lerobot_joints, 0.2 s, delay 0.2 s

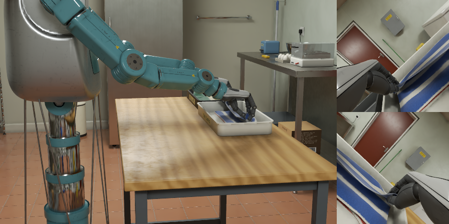R joints 41 6 -37 50 -12 -29 47, 669 -138 55, 39 2 -92, 92 3 39, 0, tips 15 44 123, 20 53 126, 4 50 124. L joints 40 6 -34 52 -13 -29 45, 666 146 55, 39 -2 -92, -92 2 -39, 0, tips 13 -42 125, 21 -51 126, 5 -52 125. Torso joints 458. Base. Camera 182 -1776 437, 12 97 -21, 99 -12 -1
{"right_j1.pos": 41.5, "right_j2.pos": 6.1, "right_j3.pos": -37.0, "right_j4.pos": 49.7, "right_j5.pos": -12.2, "right_j6.pos": -28.7, "right_j7.pos": 46.7, "right_grip.pos": 0, "right_thumb_x.pos": 15.0, "right_thumb_y.pos": 44.4, "right_thumb_z.pos": 122.6, "right_index_x.pos": 20.1, "right_index_y.pos": 52.7, "right_index_z.pos": 125.9, "right_middle_x.pos": 4.4, "right_middle_y.pos": 50.5, "right_middle_z.pos": 124.2, "left_j1.pos": 39.8, "left_j2.pos": 6.3, "left_j3.pos": -34.0, "left_j4.pos": 51.9, "left_j5.pos": -12.9, "left_j6.pos": -29.4, "left_j7.pos": 44.5, "left_grip.pos": 0, "left_thumb_x.pos": 12.8, "left_thumb_y.pos": -42.0, "left_thumb_z.pos": 124.8, "left_index_x.pos": 21.0, "left_index_y.pos": -50.5, "left_index_z.pos": 125.7, "left_middle_x.pos": 4.8, "left_middle_y.pos": -51.6, "left_middle_z.pos": 125.1, "t1.pos": 458.4, "forward.pos": 0.0, "left.pos": 0.0, "turn_left.pos": 0.0}

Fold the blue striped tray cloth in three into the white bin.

{"right_j1.pos": 38.8, "right_j2.pos": 8.5, "right_j3.pos": -39.4, "right_j4.pos": 54.8, "right_j5.pos": -11.7, "right_j6.pos": -31.2, "right_j7.pos": 48.9, "right_grip.pos": 0, "right_thumb_x.pos": 18.5, "right_thumb_y.pos": 65.2, "right_thumb_z.pos": 112.5, "right_index_x.pos": 19.3, "right_index_y.pos": 33.4, "right_index_z.pos": 117.3, "right_middle_x.pos": 4.6, "right_middle_y.pos": 44.1, "right_middle_z.pos": 121.3, "left_j1.pos": 37.1, "left_j2.pos": 8.5, "left_j3.pos": -36.2, "left_j4.pos": 56.9, "left_j5.pos": -12.2, "left_j6.pos": -32.2, "left_j7.pos": 46.3, "left_grip.pos": 0, "left_thumb_x.pos": 18.9, "left_thumb_y.pos": -71.7, "left_thumb_z.pos": 110.7, "left_index_x.pos": 19.0, "left_index_y.pos": -29.7, "left_index_z.pos": 116.4, "left_middle_x.pos": 5.0, "left_middle_y.pos": -42.9, "left_middle_z.pos": 120.4, "t1.pos": 458.0, "forward.pos": -0.1, "left.pos": 0.0, "turn_left.pos": 0.0}
